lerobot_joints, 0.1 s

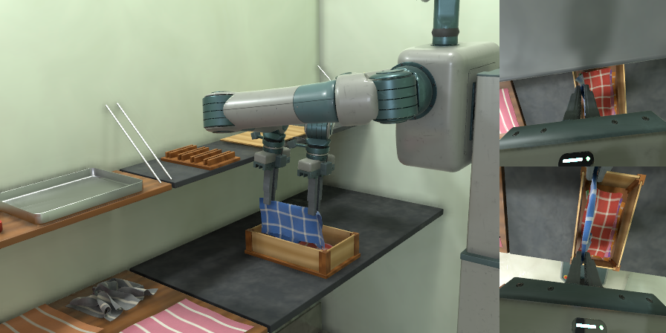R joints 80 8 -104 118 -110 81 -67, 416 58 191, 6 3 -100, -1 -100 -3, 9. L joints 84 21 -104 101 74 -76 83, 588 57 192, 11 3 -99, -1 -100 -3, 9. Torso joints 816. Base. Camera -551 1476 816, 63 -73 -27, -77 -64 -4
{"right_j1.pos": 80.4, "right_j2.pos": 8.4, "right_j3.pos": -103.9, "right_j4.pos": 118.0, "right_j5.pos": -109.7, "right_j6.pos": 80.8, "right_j7.pos": -67.0, "right_grip.pos": 7, "left_j1.pos": 83.9, "left_j2.pos": 21.5, "left_j3.pos": -103.7, "left_j4.pos": 101.4, "left_j5.pos": 74.4, "left_j6.pos": -76.4, "left_j7.pos": 82.9, "left_grip.pos": 7, "t1.pos": 815.7, "forward.pos": 0.0, "left.pos": 0.0, "turn_left.pos": 0.0}

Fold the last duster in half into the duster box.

{"right_j1.pos": 82.3, "right_j2.pos": 4.8, "right_j3.pos": -101.8, "right_j4.pos": 115.4, "right_j5.pos": -105.4, "right_j6.pos": 82.9, "right_j7.pos": -66.9, "right_grip.pos": 3, "left_j1.pos": 85.5, "left_j2.pos": 25.3, "left_j3.pos": -102.4, "left_j4.pos": 104.3, "left_j5.pos": 76.0, "left_j6.pos": -76.6, "left_j7.pos": 81.3, "left_grip.pos": 3, "t1.pos": 815.7, "forward.pos": 0.0, "left.pos": 0.0, "turn_left.pos": 0.0}
